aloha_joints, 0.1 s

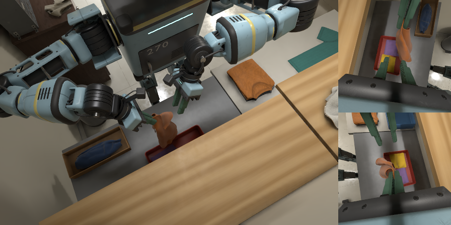R joints 130 74 -104 135 107 -60 -33, 355 -207 389, 25 50 -83, 96 -1 28, 3. L joints 120 13 -92 114 86 -62 13, 356 -105 387, 24 -45 -86, -96 1 -28, 30. Torso joints 500. Base. Camera 610 -234 1045, -35 13 -93, 47 88 -6
[2.096, 0.219, -1.600, 1.998, 1.497, -1.081, 0.222, 0.27, 2.271, 1.293, -1.815, 2.359, 1.861, -1.045, -0.585, 0.02, 0.500, 0.000, 0.000, 0.000]

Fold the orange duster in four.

[2.096, 0.219, -1.600, 1.998, 1.497, -1.081, 0.222, 0.27, 2.271, 1.293, -1.815, 2.359, 1.862, -1.046, -0.585, 0.03, 0.500, 0.000, 0.000, 0.000]
